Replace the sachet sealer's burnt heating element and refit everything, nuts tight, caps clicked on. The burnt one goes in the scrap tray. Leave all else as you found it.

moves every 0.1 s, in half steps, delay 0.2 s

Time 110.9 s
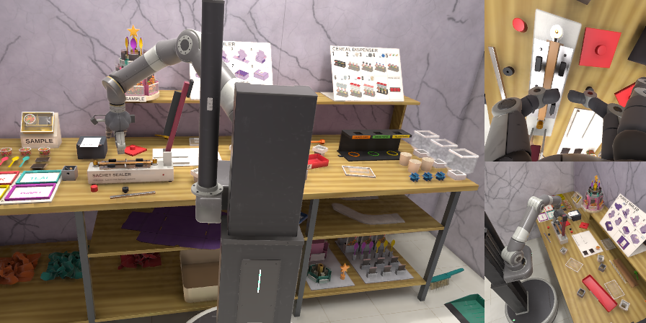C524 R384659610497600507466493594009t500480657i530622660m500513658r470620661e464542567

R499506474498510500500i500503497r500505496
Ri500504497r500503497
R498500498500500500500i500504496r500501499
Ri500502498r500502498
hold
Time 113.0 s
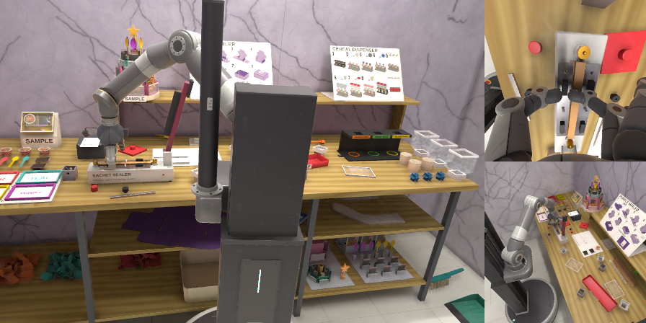C524 R382666600498600507478493597006t500484658i530625657m500513660r470622659e460544565

Rt500499499m500499499
Rt500502498i500497502m500494496r500501499
R500498500t500505496i500493506m500489493r500497502
R500494500t500508495i500493506m500486491r500493505
R500490500i500492506r500492506
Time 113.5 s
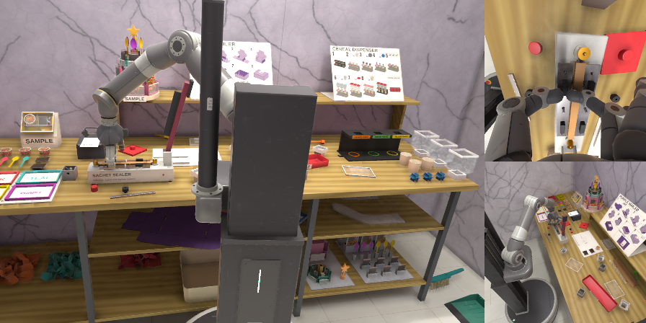C524 R382666600498600507478493597004t500485658i530622659m500512660r470620661e460544565

R500486500t500509495i500492506m500485492r500495504
R500482500i500492506r500498501
R500480500i500492505
R500480498t500510494i500492505m500486491
R498482498i500492505r500503498
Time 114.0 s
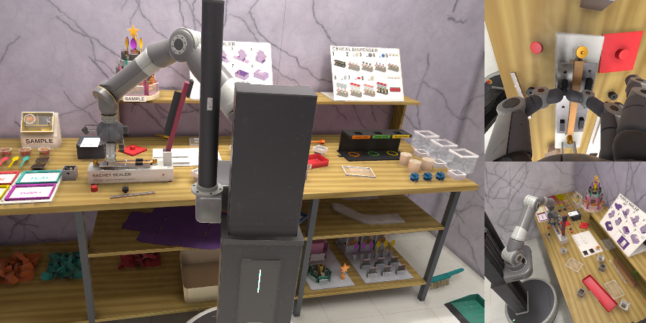C524 R382662600498600507478493597003t500484659i530609669m500511661r470606672e462542564

Ri500492505
R500496500
hold
hold
R502500502
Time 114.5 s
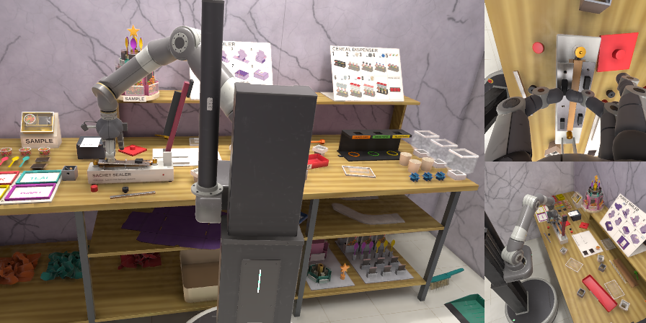C524 R382660600498600507478493597003t500484659i530599675m500511661r470605672e462541563

hold
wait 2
R500504498
R500510500
R500514500500502498500
R500514500
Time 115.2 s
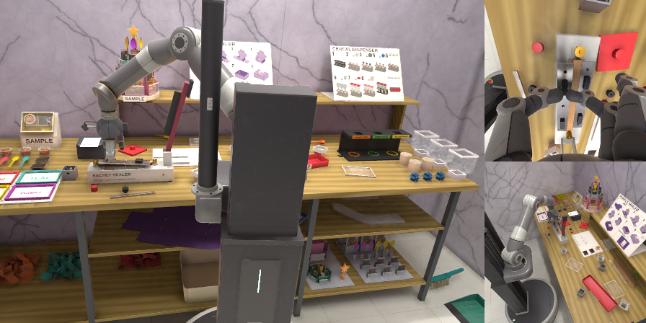C524 R382660600498600507478493597003t500484659i530599675m500511661r470605672e462541563

R500514498
R500512498
R500512498
R500510500
R500506500
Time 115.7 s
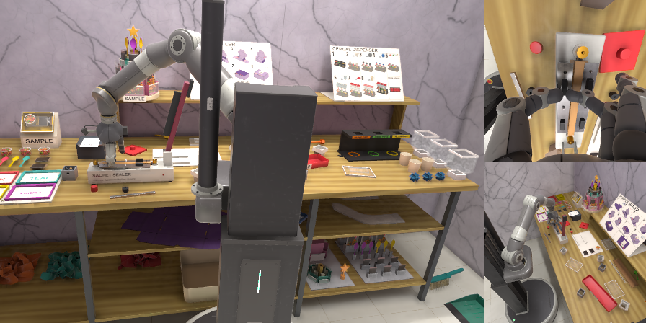C524 R382665600499600507478493597003t500484659i530599675m500511661r470605672e460543564

hold
hold
Rt500508496m500489494r500502499
Rt500503498m500496498r500501500
Rt500499500m500501500
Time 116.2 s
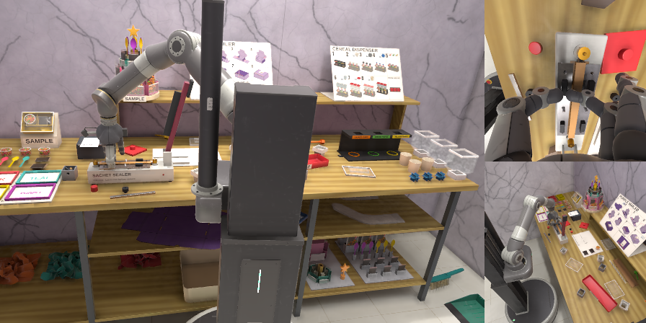C524 R382666600499600507478493597003t500484659i530599675m500511661r470606672e460544564

Rt500497500m500502500
Rt500496500m500504500
Rt500494500i500503498m500506500r500503498
Rt500497500i500514491r500508494
R502500502i500516490m500503499r500514490
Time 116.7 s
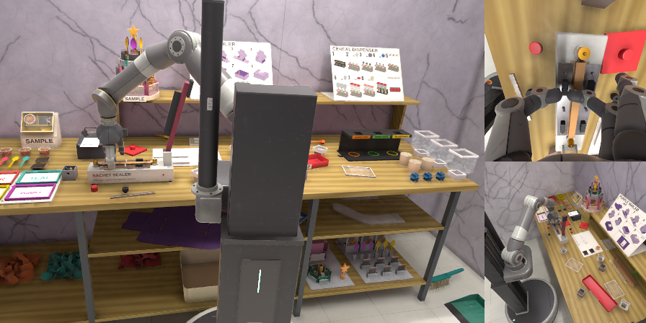C524 R382666600499600507478493597011t500481659i530599675m500515661r470605672e460544564

Rt500500499i500516489r500511492
Ri500513490
Ri500509492r500505496
Ri500506495r500505496
Rr500505496
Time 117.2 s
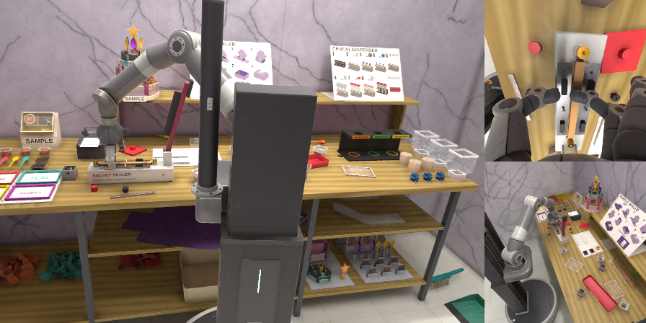C524 R382666600499600507478493597015t500480658i530620661m500518660r470615665e460544564

Rr500505496
Rr500505496
Rt500504500m500496500r500505495
R498500498t500505500m500495500
Rm500495500
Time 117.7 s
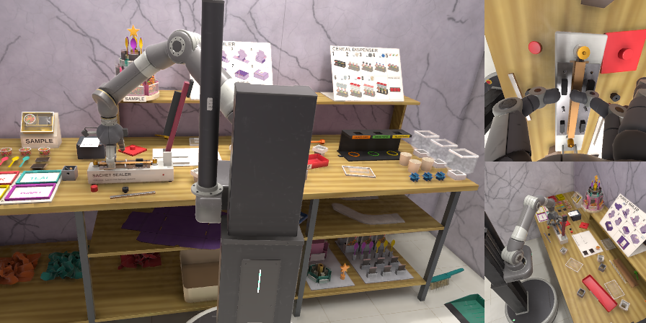C524 R382666600499600507478493597015t500480658i530624657m500518660r470621660e460544564

Rt500504500m500495500
Rt500503500m500495500
Rt500504500m500499500
Rt500501499m500497498r500504496
Rt500504497i500495504m500491494r500501499
Rt500506495i500493506m500485491r500497502
Rt500507495i500492506m500485491r500495504
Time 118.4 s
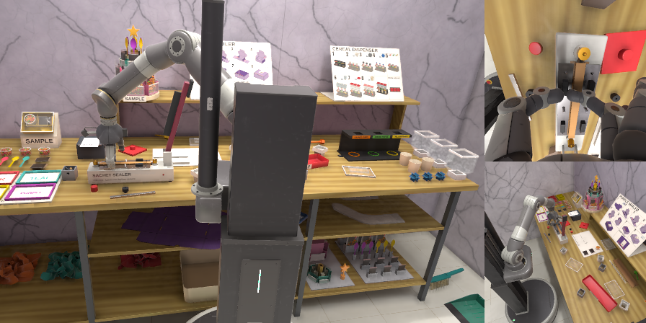C524 R382666600499600507478493597004t500485658i530624657m500512661r470619662e460544564

Rt500508495i500492506m500484491r500495504
Ri500492506r500497502
Ri500492505r500497502
Ri500492505
Ri500492505r500497502
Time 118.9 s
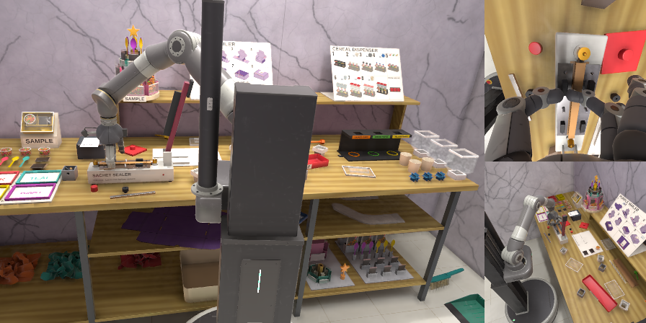C524 R382666600499600507478493597004t500485658i530613666m500512661r470611668e460544564

Ri500492505r500497502
R502496500i500492505
R502494500
R500490500
R500486500
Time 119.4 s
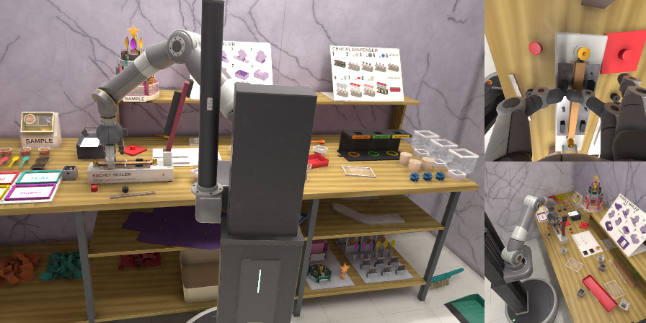C524 R382666600499600507478493597004t500485658i530601674m500512661r470607671e460544564

R500482500
R500480500
R500480502
R502484500
R502490500
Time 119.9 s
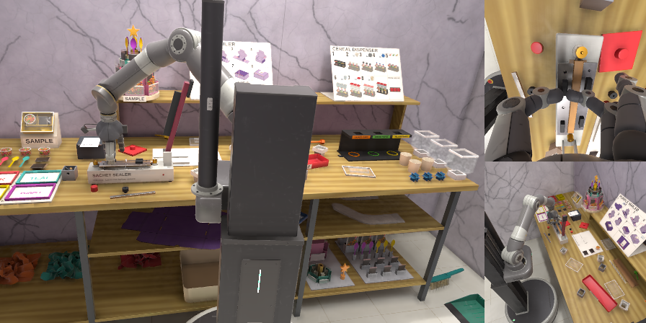C524 R382661600499600507478493597003t500485658i530598676m500512661r470606671e461542563

hold
hold
hold
hold
R493496489500498500500
R483490476
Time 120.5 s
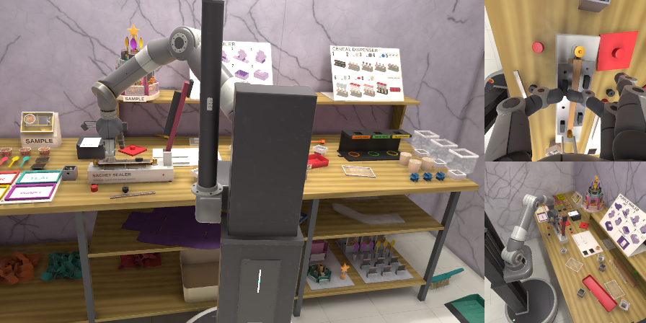C524 R382660600499600507478493597003t500485658i530598676m500512661r470606671e462541563

R467482454502494500500e490500485
R455474437502490500500e484500476
R444470421500490498500
R437472413500490498500
R434482408500488500500
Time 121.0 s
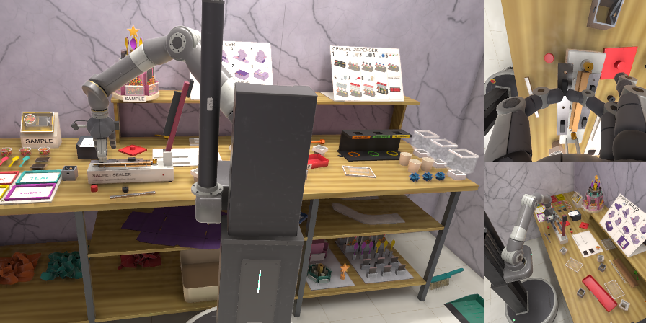C524 R375656591498600507474493596003t500485658i530598676m500512661r470606671e460541559

R433496410500488500500
R442530419500490500500
R453566435500492500500
R474594465500494500500
R493604489
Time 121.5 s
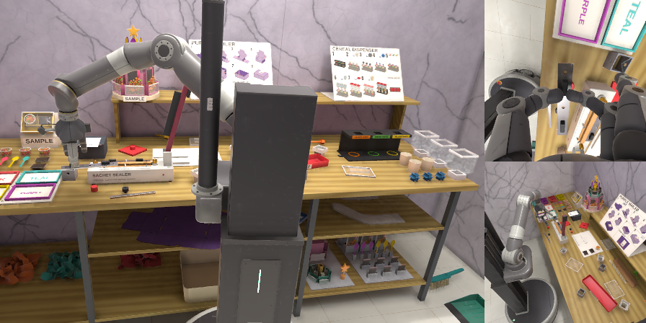C524 R357654566499600507464493593003t500485658i530598676m500512661r470606671e448547549

R502592500
R502570502
R502546502
R502526502
R502510500
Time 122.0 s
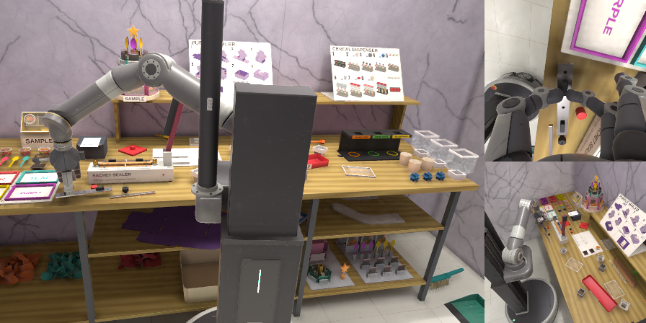C524 R354679561499600507462493592003t500485658i530598676m500512661r470606671e440561548

hold
hold
hold
R502498502
hold
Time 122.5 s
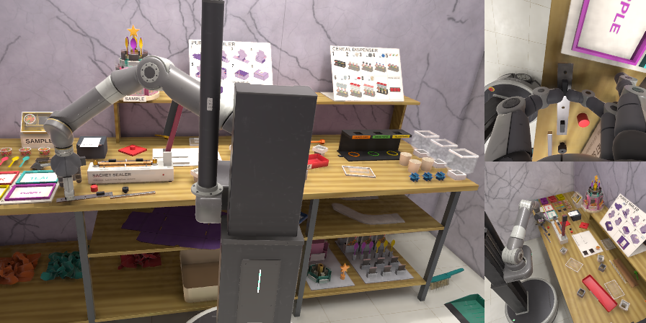C524 R354683562498600507462493592003t500485658i530598676m500512661r470606671e439563548

R500500500
hold
hold
hold
Rt500504498m500492496
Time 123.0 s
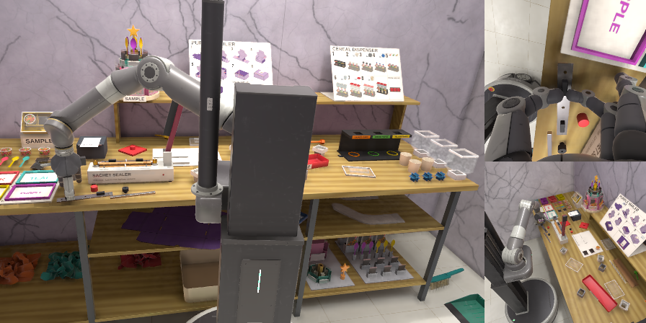C524 R354683562498600507462493592003t500485658i530598676m500512661r470606671e439563548

Rt500500499m500499500
Rt500498500m500502500
Rt500497500m500503500
Rt500495500i500502499m500506500r500501499
Ri500514492m500506500r500509493
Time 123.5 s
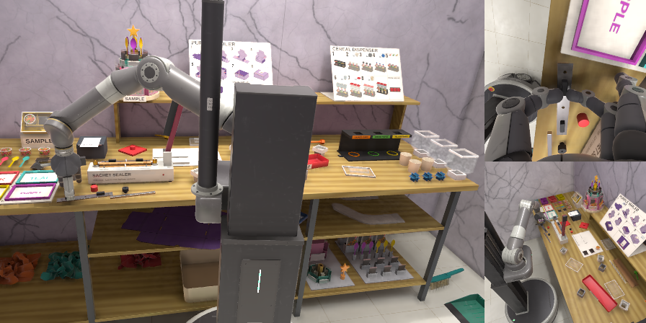C524 R354683562498600507462493592005t500484658i530598676m500512661r470606671e439563548

Ri500515491m500504499r500511492
Rt500499500i500513491r500513490
Ri500510493r500510492
Ri500511491r500507494
R500494500i500509492r500504496
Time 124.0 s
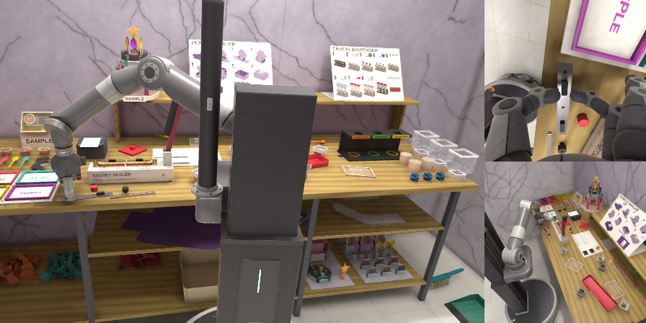C524 R354683562498600507462493592015t500480658i530613666m500518660r470618662e439563548

R500482500i500506495r500503498
R502468500
R504454504i500501499
R513448528500502500500
R531452562500506500500i500501499
